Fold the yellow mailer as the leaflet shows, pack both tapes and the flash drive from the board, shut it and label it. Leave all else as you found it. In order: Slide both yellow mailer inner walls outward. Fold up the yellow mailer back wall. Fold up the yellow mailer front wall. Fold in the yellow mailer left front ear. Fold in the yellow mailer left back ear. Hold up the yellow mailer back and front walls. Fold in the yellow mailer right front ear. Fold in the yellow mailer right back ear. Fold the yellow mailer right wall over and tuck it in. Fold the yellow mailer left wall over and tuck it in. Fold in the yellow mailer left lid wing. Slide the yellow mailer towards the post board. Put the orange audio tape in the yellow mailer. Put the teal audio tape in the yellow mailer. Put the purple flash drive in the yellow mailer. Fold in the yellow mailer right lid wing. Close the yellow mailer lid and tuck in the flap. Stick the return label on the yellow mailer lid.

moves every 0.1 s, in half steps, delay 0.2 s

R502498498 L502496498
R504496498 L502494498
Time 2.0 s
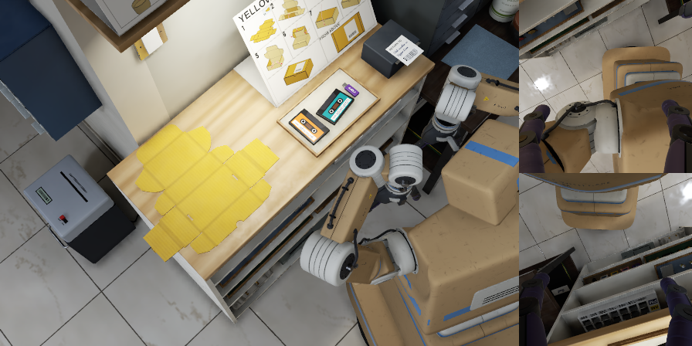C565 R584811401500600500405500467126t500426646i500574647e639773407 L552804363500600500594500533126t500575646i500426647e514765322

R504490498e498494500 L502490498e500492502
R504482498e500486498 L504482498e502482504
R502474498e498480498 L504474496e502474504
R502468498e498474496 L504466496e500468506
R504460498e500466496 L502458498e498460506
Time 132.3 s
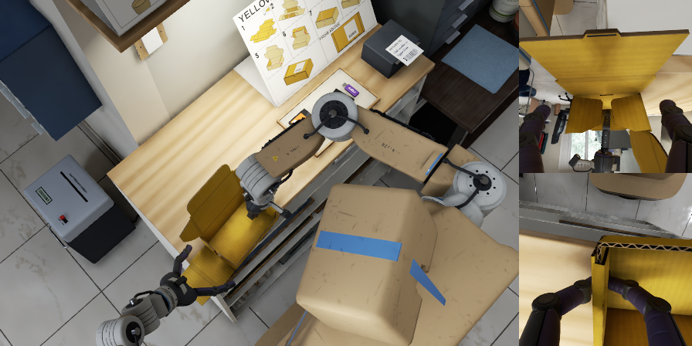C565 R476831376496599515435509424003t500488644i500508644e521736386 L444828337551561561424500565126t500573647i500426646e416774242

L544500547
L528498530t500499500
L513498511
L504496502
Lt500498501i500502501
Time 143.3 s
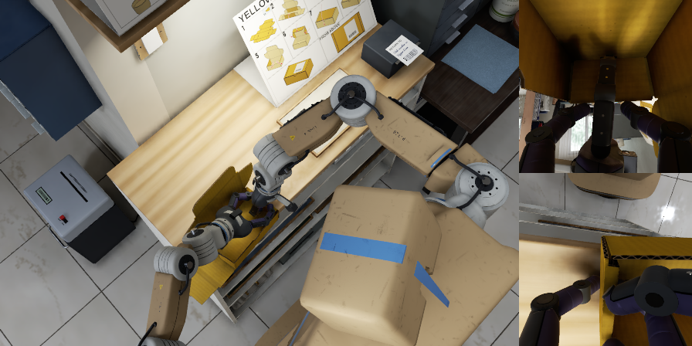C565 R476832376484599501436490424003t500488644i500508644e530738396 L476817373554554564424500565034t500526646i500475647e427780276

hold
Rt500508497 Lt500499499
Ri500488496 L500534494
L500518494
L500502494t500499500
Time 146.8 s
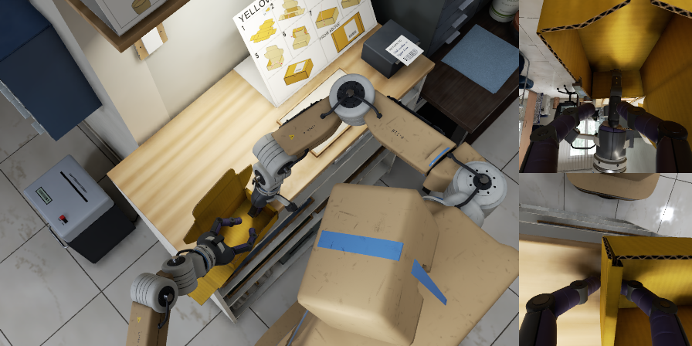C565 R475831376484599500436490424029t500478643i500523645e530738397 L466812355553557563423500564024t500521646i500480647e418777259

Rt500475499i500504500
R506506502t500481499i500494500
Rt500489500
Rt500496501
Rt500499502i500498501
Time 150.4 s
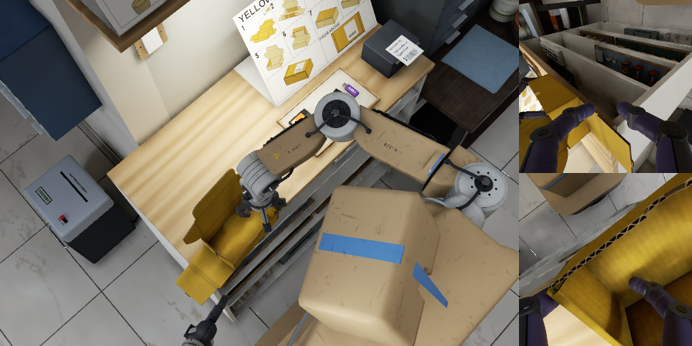C565 R475831372495600508402496483057t500461646i500535646e521737387 L449834313528560575449575459024t500521646i500480647e426770209

Ri500513503 L458498533
Ri500513503 L454490534
Rt500501500i500514503 L475478520t500501500i500498500
L493460511493492492500t500502500
Ri500515503 L497440514487480481500t500501500
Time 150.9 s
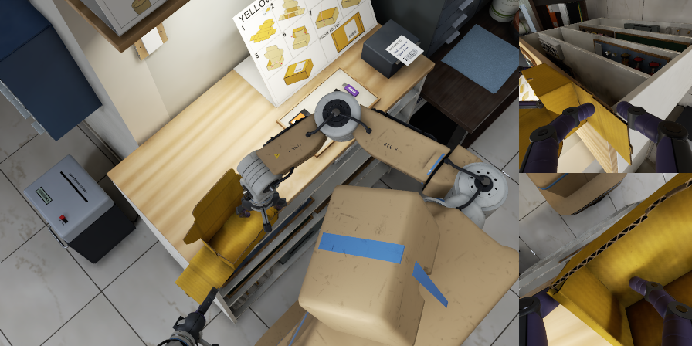C565 R475831372495600508402496483058t500461646i500535646e521737387 L441832318528560575449575459025t500521646i500480647e424771213

Ri500516503 L492428531480470473500t500503500i500497500
L490422547473462468500t500502500i500498500
Ri500516503 L489428563470456468500t500504500i500496500
Ri500517503 L488436573466452471500t500502500i500498500
L484448575472464480500t500504500i500496500
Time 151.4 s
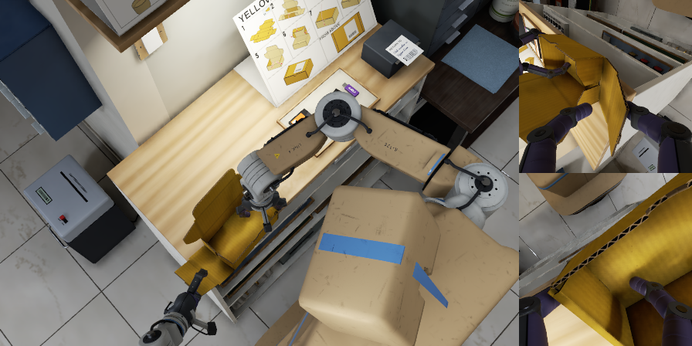C565 R475831372495600508402496483057t500462646i500536646e521737387 L439816327522568570481574435034t500527646i500476647e417770224

Ri500518503 L478458574487480489500t500502500i500498500
L493466563500498496500t500503500i500496500
L516470551506512502500
Ri500519502 L543472541513530511500t500503499i500495500
L563478531521548518500i500499500
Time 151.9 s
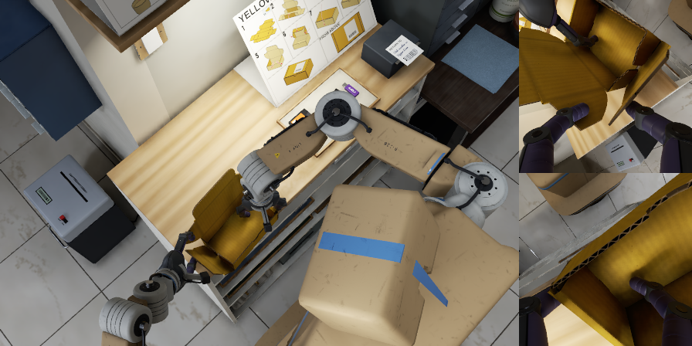C565 R475831372495600508402496483058t500462646i500536646e521737387 L436806343520572566498568426043t500533646i500472647e413769247

Ri500520502 L566488519526556522500t500495499i500508499
Ri500520502 L557502510528550520500t500492499i500511498
Ri500520502 L547518510521540514500t500492499
L541530517513528509500t500493499i500507498
Ri500521502 L536534521504516506500t500494499i500507498
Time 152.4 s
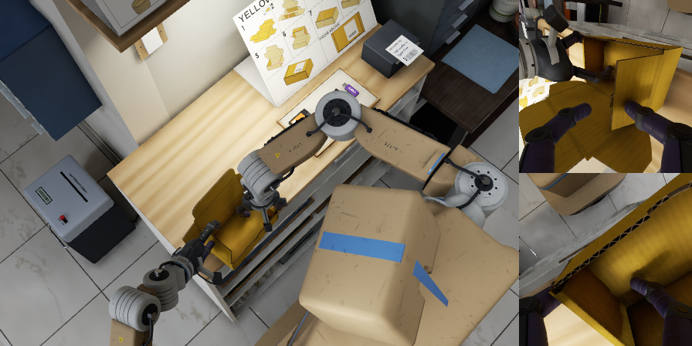C565 R475831372495600508402496483058t500462646i500537646e521737387 L451805348537564567459576450032t500528645i500479645e415773251

L526536520t500494499i500508498e511516517
L515530513t500494499i500508498
Ri500522502 L509520507t500494499i500508498
Ri500522501 L504510504t500494499i500508498
Lt500495499i500507498
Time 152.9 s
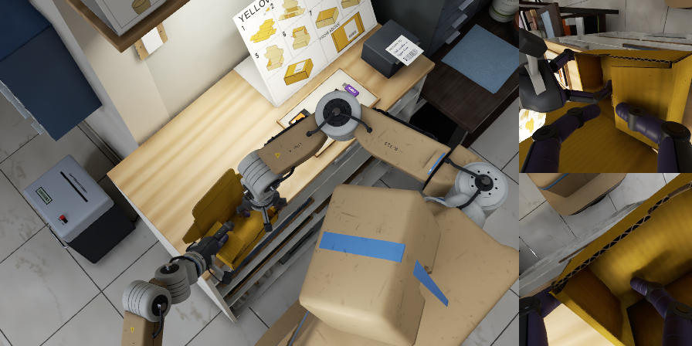C565 R475831372495600508402496483058t500462646i500537646e521737387 L456813352540564566453576455012t500518643i500489643e417777255

Lt500507504i500488504
Ri500522501 Lt500510505i500486505
Rt500499500i500522501 Lt500512506
Lt500509504
hold
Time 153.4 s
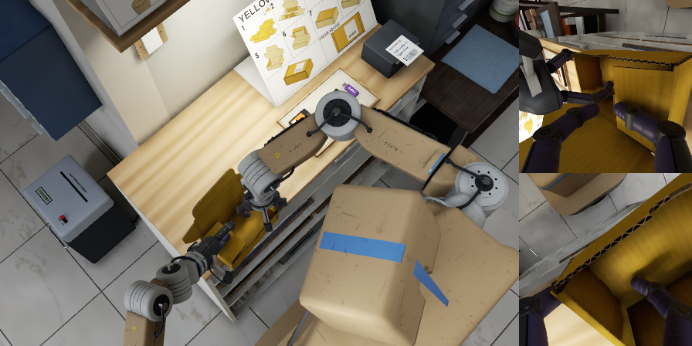C565 R476831372495600508402497483059t500462646i500538646e521737387 L456813353540564566454576455022t500520646i500481646e418777255

Ri500523502 Lt500504501
hold
Lt500502499
L500498498t500503499i500497500
Ri500523501 L485472481506498498500t500511499i500490500
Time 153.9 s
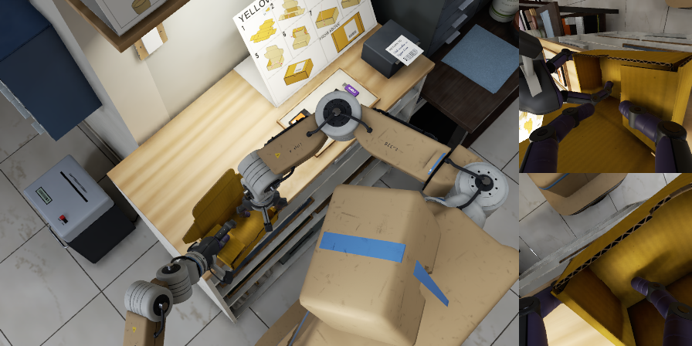C565 R476831372495600508402497483060t500461646i500538646e521737387 L456813353540564566454576455028t500524648i500480647e418777255

L463440457516498495500t500512499
L438444428525496492500t500511499i500493500
L425472407533496491500t500507499
L418506400537496489500t500503499
L418528402537496489500t500497500
